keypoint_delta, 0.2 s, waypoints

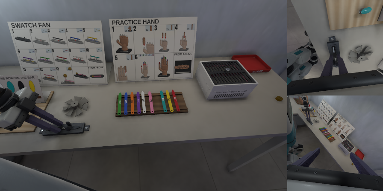R 414 95 35, -37 64 68, 69 -29 66, 128. L -334 486 267, 43 90 3, -7 0 100, 18. Base. Head 17 49. Camera 517, 0 75 66, 100 0 0

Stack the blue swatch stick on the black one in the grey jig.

L500489500 B500500500
